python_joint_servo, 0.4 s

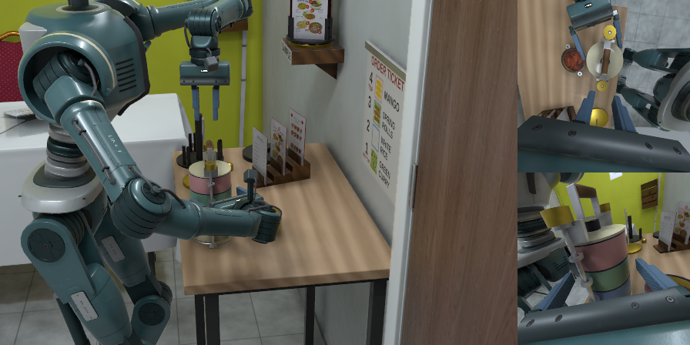R joints 45 43 -78 84 -34 77 -112, 319 -76 114, -53 84 -12, 84 54 0, 110. L joints 99 22 -86 125 -79 87 -164, 291 13 283, 0 -8 -100, -100 -4 1, 31. Torso joints 456. Base. Camera 463 -1502 812, -3 91 -41, 100 3 -1
right.servo_j([0.779, 0.753, -1.364, 1.468, -0.586, 1.340, -1.948])
right.gripper.move(0.110)
left.servo_j([1.730, 0.382, -1.498, 2.175, -1.387, 1.516, -2.869])
left.gripper.move(0.031)
torso.move(0.456)
base.move(0.000, 0.000, 0.000)

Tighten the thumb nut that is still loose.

right.servo_j([0.847, 0.811, -1.317, 1.356, -0.542, 1.528, -1.946])
left.servo_j([1.751, 0.549, -1.419, 2.294, -1.299, 1.461, -2.714])
torso.move(0.457)
